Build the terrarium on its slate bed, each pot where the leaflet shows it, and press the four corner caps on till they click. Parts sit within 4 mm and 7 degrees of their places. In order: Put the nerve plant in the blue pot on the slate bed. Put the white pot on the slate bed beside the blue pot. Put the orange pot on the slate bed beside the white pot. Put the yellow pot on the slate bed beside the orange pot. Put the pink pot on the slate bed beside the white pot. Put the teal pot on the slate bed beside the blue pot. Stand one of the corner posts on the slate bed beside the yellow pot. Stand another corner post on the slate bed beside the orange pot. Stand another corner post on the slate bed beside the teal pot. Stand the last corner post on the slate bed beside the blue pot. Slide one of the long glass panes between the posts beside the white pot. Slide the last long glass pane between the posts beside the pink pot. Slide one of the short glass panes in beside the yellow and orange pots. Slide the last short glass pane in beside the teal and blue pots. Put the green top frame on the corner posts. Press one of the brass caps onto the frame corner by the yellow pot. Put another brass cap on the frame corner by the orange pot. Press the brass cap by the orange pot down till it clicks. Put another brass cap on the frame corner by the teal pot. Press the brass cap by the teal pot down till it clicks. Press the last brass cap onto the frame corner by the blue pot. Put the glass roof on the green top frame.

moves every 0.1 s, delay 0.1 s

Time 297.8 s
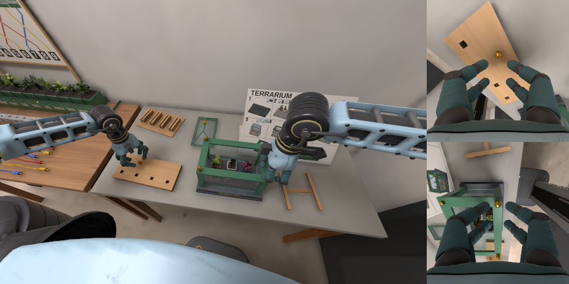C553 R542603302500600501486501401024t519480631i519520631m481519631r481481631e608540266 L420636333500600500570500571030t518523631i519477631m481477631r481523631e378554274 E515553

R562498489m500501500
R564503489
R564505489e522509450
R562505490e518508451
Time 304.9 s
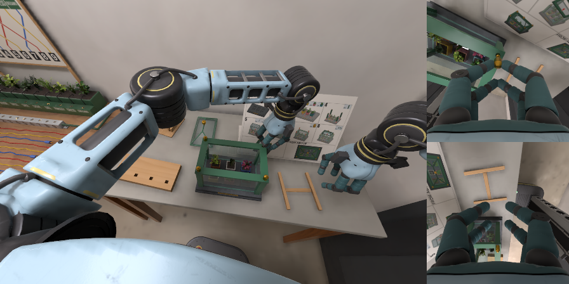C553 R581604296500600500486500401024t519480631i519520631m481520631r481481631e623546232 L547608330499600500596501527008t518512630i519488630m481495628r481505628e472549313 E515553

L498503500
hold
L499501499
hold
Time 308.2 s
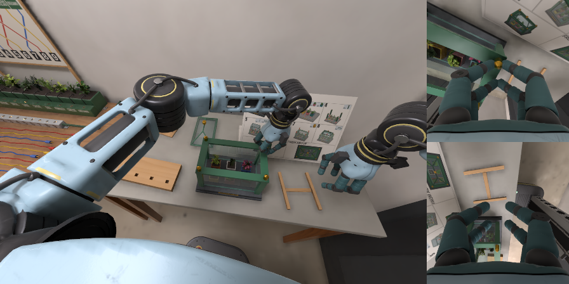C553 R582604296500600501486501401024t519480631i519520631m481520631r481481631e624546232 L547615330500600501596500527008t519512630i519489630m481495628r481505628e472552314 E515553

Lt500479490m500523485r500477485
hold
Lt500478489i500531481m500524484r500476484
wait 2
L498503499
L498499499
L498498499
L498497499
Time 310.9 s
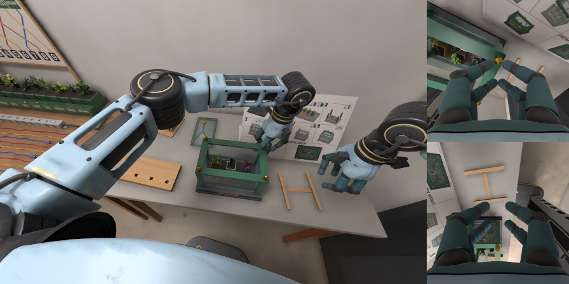C553 R582604296500600500486500401024t519480631i519520631m481520631r481481631e623546231 L546609330500600500596500526015t518516630i519485631m481491628r481509628e471550314 E515553

L465482527500521500500t500506501i500492500m500487502r500513502
L456494536500527500500
L451505540500531501500t500502500m500495501r500505501
L450510541500532501500t500501500
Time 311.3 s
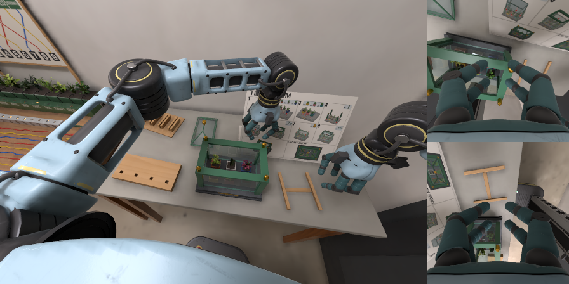C553 R582604296500600501486500401024t519480631i519520631m481520631r481481631e623546232 L535604340500600500600500501032t518524631i519476631m481477630r481523630e462547317 E515553

L450512540500532501500
L450513540500532500500
L450513540500532500500
L450513541500532500500
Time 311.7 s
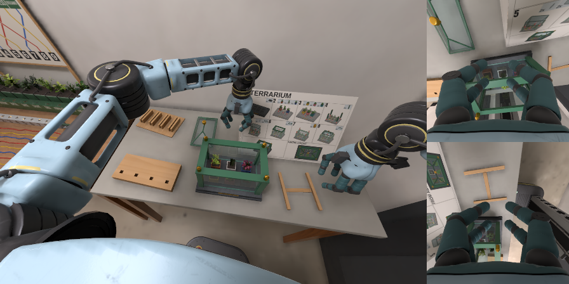C553 R582604296500600501486501401024t519480631i519520631m481520631r481481631e624546231 L518608355500600500593500463034t518525631i519475631m481476631r481524631e450549320 E515553

L450512541500532500500
L450512541501532500500
L451513540501532500500
L451515539501532500500
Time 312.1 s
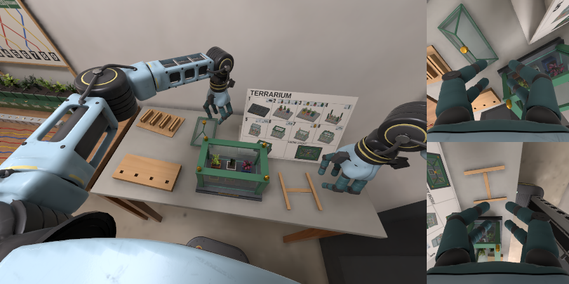C553 R582604296500600501486500401024t519480631i519520631m481520631r481481631e624546231 L503612367500600499575499434034t518525631i519475631m481476631r481524631e442552320 E515553

L453519538500531500500
L456524535501528501500
L468527525501520501500
L482526514501512501500
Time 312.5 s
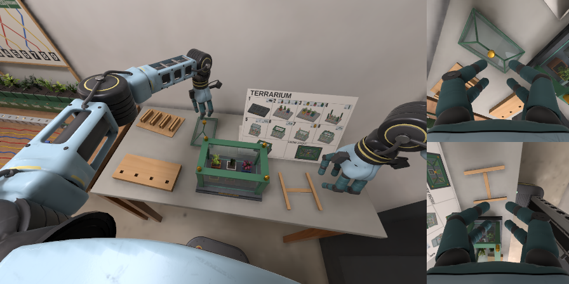C553 R582604296500600501486501401024t519480631i519520631m481520631r481481631e624546231 L485620383500600499543499410034t518525631i519475631m481476631r481524631e441555320 E515553

L493518505
L498510500501502500500
hold
L499501499
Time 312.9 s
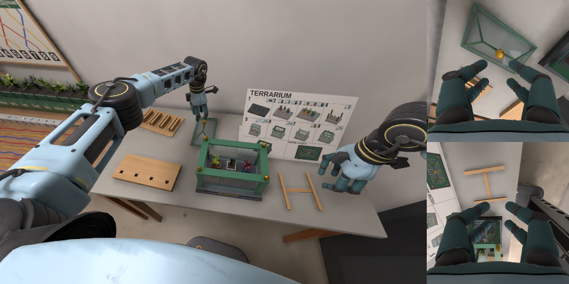C553 R582604295500600500486500401024t519480631i519520631m481520631r481481631e624546231 L482626385500600500536500407034t518525631i519475631m481476631r481524631e444559320 E515553

hold
hold
hold
hold
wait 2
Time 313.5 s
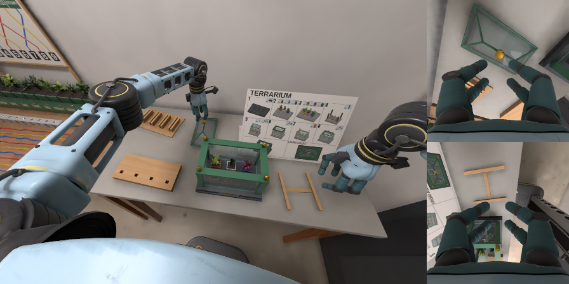C553 R582604296500600500486500401024t519480631i519520631m481520631r481481631e624546231 L482626386500600500536500407034t518525631i519475631m481476631r481524631e444559320 E515553

L499500497
hold
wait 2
L501507497
L502515495
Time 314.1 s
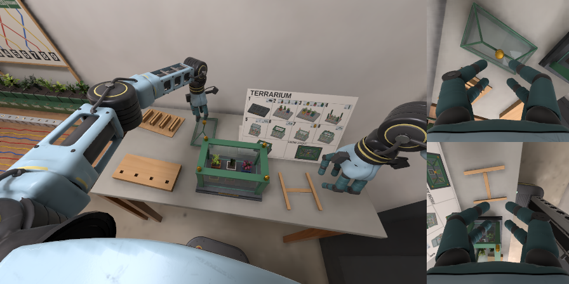C553 R582604296500600500486500401024t519480631i519520631m481520631r481481631e624546231 L482626385500600500536500407034t518525631i519475631m481476631r481524631e443559320 E515553

L502525495500499500500
L500528496
L499525498
L499518498
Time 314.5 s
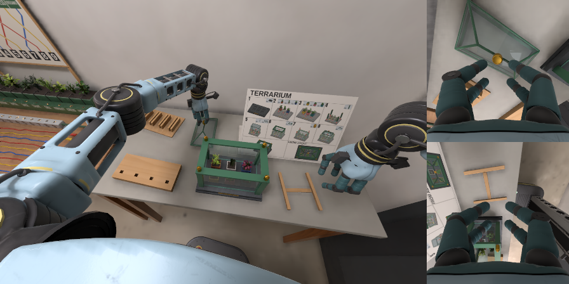C553 R582604296500600500486500401024t519480631i519520631m481520631r481481631e624546231 L483634384500600500537500407034t518525631i519475631m481476631r481524631e445563319 E515553

L499509498
hold
hold
hold
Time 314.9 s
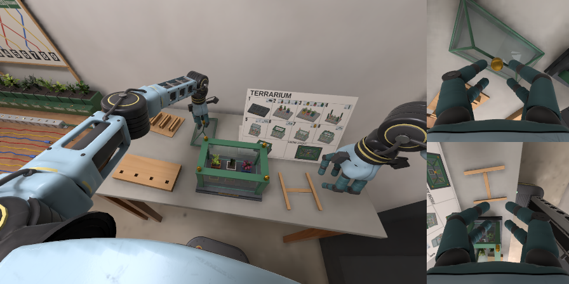C553 R582604296500600500486500401024t519480631i519520631m481520631r481481631e624546231 L483639384500600500537500407034t518525631i519475631m481476631r481524631e447565319 E515553

Lt500488500i500511500m500512500r500489500
hold
Lt500492500i500511500m500510500r500490500
Lt500494497i500511496m500511496r500489496
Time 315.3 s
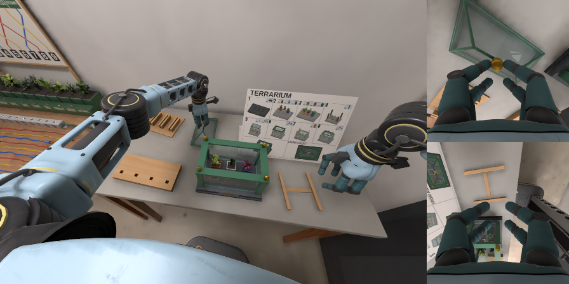C553 R582604296500600500486500401024t519480631i519520631m481520631r481481631e624546231 L483639384500600500537500407017t518515631i519482631m481485631r481516631e447565319 E515553

Lt500485492i500525488m500522488r500477488
Lt500478488i500534479m500529481r500471481
Lt500480489i500531481m500521486r500479486
L499497498t500477489i500534479m500524485r500477485
L499488498t500476488i500535478m500525484r500476484
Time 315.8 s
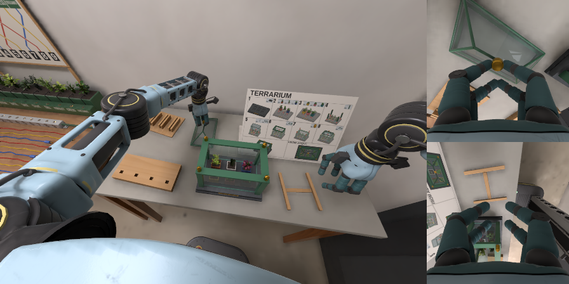C553 R582604295500600500486500401024t519480631i519520631m481520631r481481631e624546231 L483639384500600500537500407013t518514630i519485630m481495627r481505627e447565319 E515553

L499475499i500536477m500525483r500475483
L499459499
L499444498t500477488i500535478m500524483r500476484
L499434498
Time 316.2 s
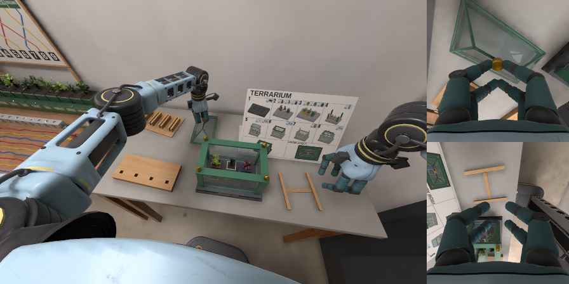C553 R582604295500600500486500401024t519480631i519520631m481520631r481481631e624546231 L483632384500600500537500407013t518514630i519485630m481495627r481505627e444562319 E515553

L499430498
L501430495499502500500t500478489i500534479m500523484r500476485
L503431490499506500500
L508436482499513500500
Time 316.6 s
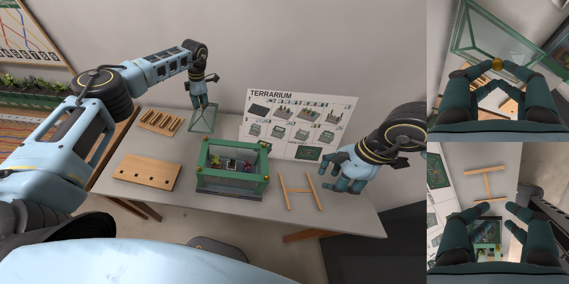C553 R582604295500600500486500401024t519480631i519520631m481520631r481481631e624546231 L483609384500600500537500407013t518514630i519485630m481495627r481505627e440551320 E515553

L514443471500521500500
L519456462500528500500
L522469456499532500500e488485496
L523481454499534500500e492490498
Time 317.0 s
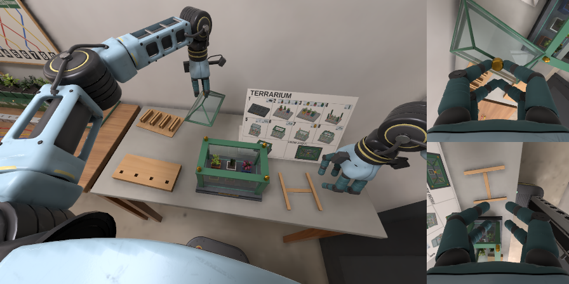C553 R582604295500600500486500401024t519480631i519520631m481520631r481481631e624546231 L486591378500600501520501402013t518514630i519485630m481495627r481505627e435542319 E515553

L523489454499535500500i500534480m500522485r500477485e493494498
L523494454499535500500e496498499
L523496454499535500500t500479490e500499500
L524497454498535500500e503499500
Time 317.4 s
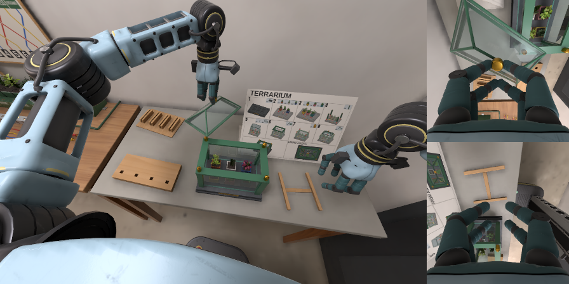C553 R582604296500600500486500401024t519480631i519520631m481520631r481481631e624546231 L496585361499600501475501403013t518514630i519485631m481495627r481505627e432540319 E515553

L524497453498536499500
L524497453498536499500
L524498454499535499500
L524502454499535500500
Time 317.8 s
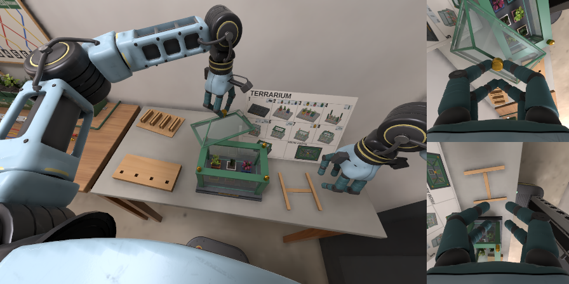C553 R582604296500600500486500401024t519480631i519520631m481520631r481481631e624546231 L504585345500600501437500422013t518514630i519485631m481495627r481505627e433540319 E515553

L523506454499535500500
L519512461499529500500
L513519474499520499500
L506519486499510499500i500533480m500522486r500478486
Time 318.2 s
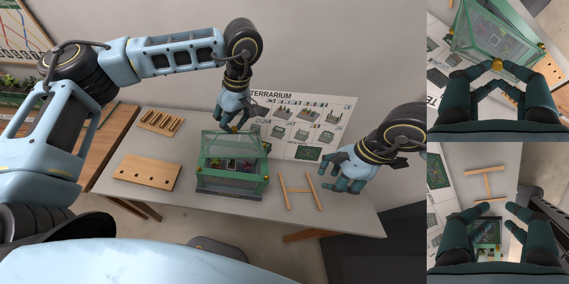C553 R582604296500600500486500401024t519480631i519520631m481520631r481481631e624546231 L512587330499600501411500454013t518514630i519485631m481495627r481505627e437540319 E515553

L501512494
L499505497
L499501498500501500500
hold
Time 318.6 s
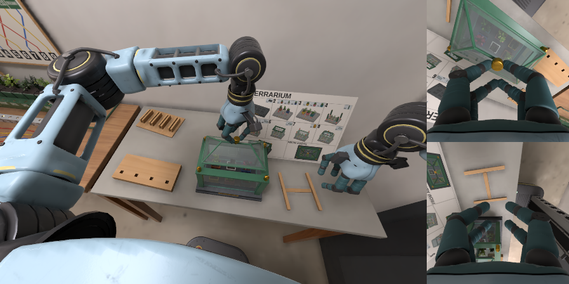C553 R582604296500600500486500401024t519480631i519520631m481520631r481481631e624546231 L514592327500600500408500462013t518514630i519485631m481495627r481505627e438543320 E515553

hold
L499499499
hold
hold
hold
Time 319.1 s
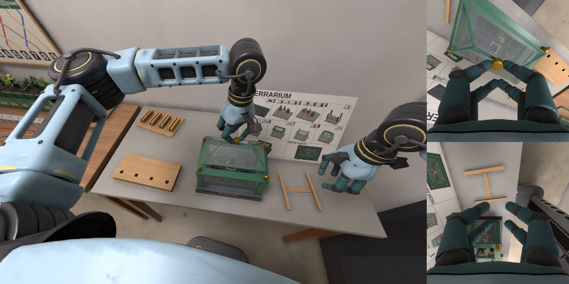C553 R582604296500600500486500401024t519480631i519520631m481520631r481481631e624546231 L514592327500600500407500462013t518514630i519485631m481495627r481505627e438543320 E515553

L498508499
L498516499
L498520499
L498516499
L498511499
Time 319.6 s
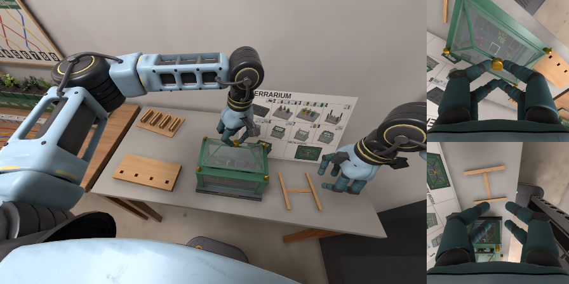C553 R582604296500600500486500401024t519480631i519520631m481520631r481481631e624546231 L514596327500600500407500463013t518514630i519485631m481495627r481505627e438545320 E515553

L498507499
L499504498
hold
hold
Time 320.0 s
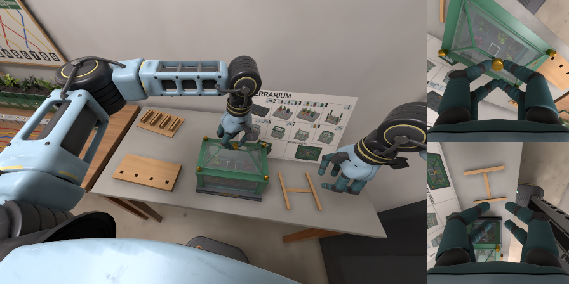C553 R582604296500600500486500401024t519480631i519520631m481520631r481481631e624546231 L514600327500600500407500462013t518514630i519485631m481495627r481505627e438547320 E515553

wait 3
L498499500
Lt500480491
hold
hold
L499500499t500484493i500526486m500517490r500483490
Lt500495498i500509496m500506497r500494497
Lt500501500i500499500m500499500r500501500
Lt500503500i500497500m500497500r500503500
Lt500505500i500495500m500496500r500505500
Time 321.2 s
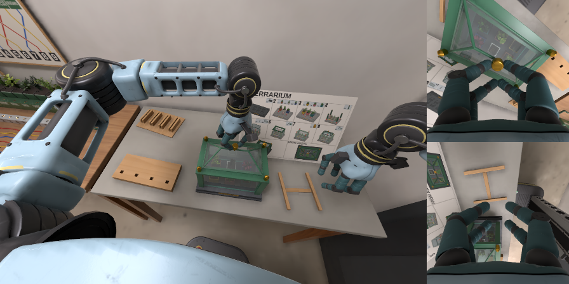C553 R582604296500600500486500401024t519480631i519520631m481520631r481481631e624546231 L514601327500600500407500462017t518516630i519483631m481493628r481507628e438547320 E515553

Lt500508500i500493500m500489502r500511502
Lt500506501i500495501m500488503r500512503
Lt500503501m500489503r500510503
L498497499r500507501
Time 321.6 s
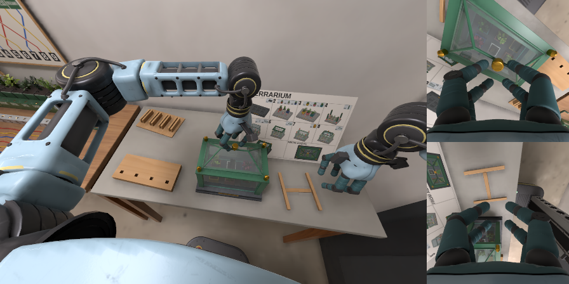C553 R582604296500600500486500401024t519480631i519520631m481520631r481481631e624546231 L514601327500600500407500462029t518523630i519477631m481485629r481516629e438547320 E515553

L498486499m500496501r500504501
L496474500500499500500m500497500
L486467503500496500500
L473467507500491500500m500499500
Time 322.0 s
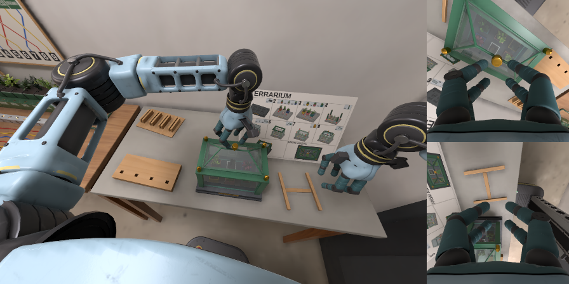C553 R582604296500600500486500401024t519480631i519520631m481520631r481481631e624546231 L514597327500600500407500462031t518523631i519476632m481478631r481522631e437546320 E515553

L456477512500487500500e463490493
L444488515500483500500e452494489
L436497517500481500500
L434502518500480500500
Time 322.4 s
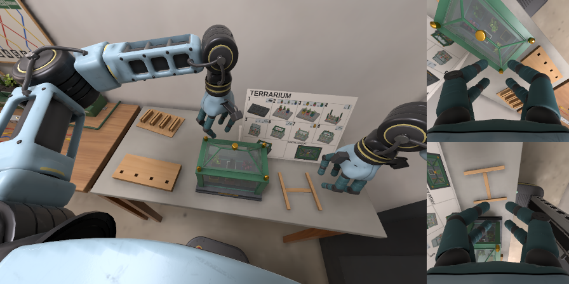C553 R582604296500600500486500401024t519480631i519520631m481520631r481481631e624546231 L499588331500600500415501448031t518523631i519476632m481477631r481523631e426542318 E515553

L434504518499479501500
L434505518499479501500
L435505518499479501500
L435505518500480501500
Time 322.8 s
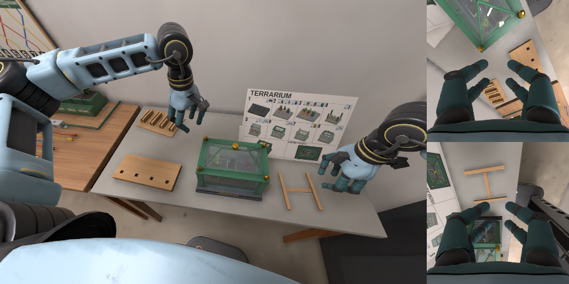C553 R582604296500600501486500401024t519480631i519520631m481520631r481481631e624546231 L476589338501600500430500428031t518523631i519476632m481477631r481523631e407544311 E515553

L435505518500480501500
L436505517500480501500
L445505514500483501500
L456504511500486501500
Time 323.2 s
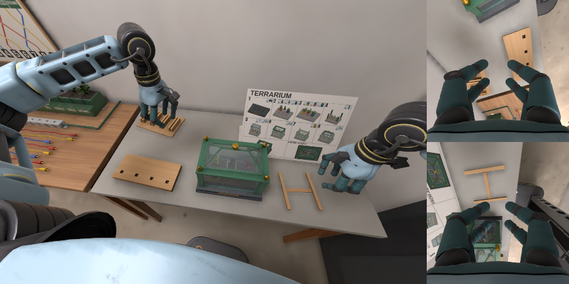C553 R582604296500600500486500401024t519480631i519520631m481520631r481481631e624546231 L454591345501600500450500414031t518523631i519476632m481477631r481523631e394547301 E515553

L474502506
hold
L497500500
hold
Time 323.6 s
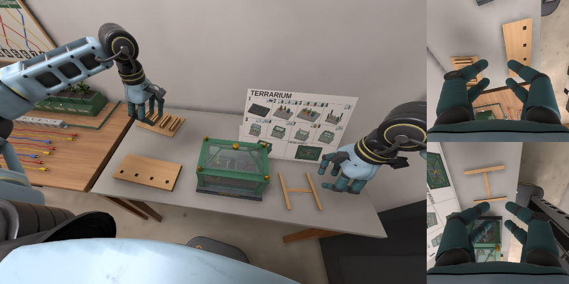C553 R582604296500600500486500401024t519480631i519520631m481520631r481481631e624546232 L446592347501600499458500409031t518523631i519476632m481477631r481523631e390548296 E515553

hold
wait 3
L501499499
hold
hold
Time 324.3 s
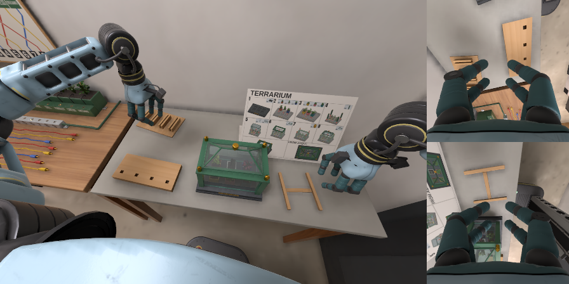C553 R582604296500600500486500401024t519480631i519520631m481520631r481481631e624546232 L446592347500600500458500409031t518523631i519476632m481477631r481523631e390548296 E515553

hold
hold
hold
hold
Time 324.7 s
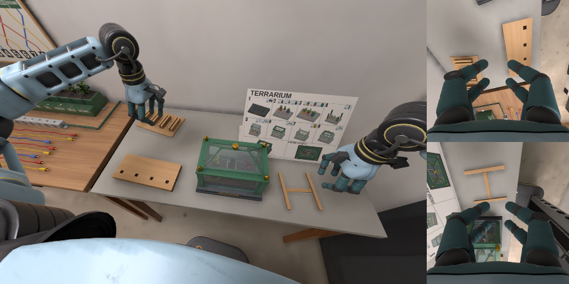C553 R582604296500600500486500401024t519480631i519520631m481520631r481481631e624546232 L446592347500600500458500409031t518523631i519476632m481477631r481523631e390548296 E515553

hold
hold
hold
hold
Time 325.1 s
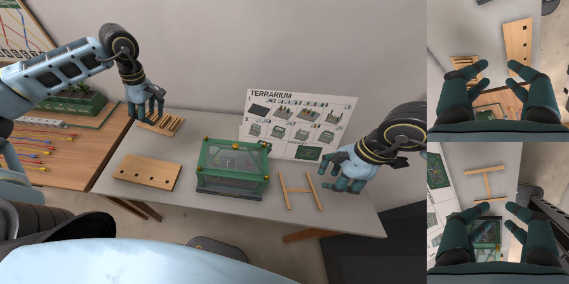C553 R582604296500600500486500401024t519480631i519520631m481520631r481481631e624546232 L446592347500600500458500409031t518523631i519476632m481477631r481523631e390548296 E515553

done
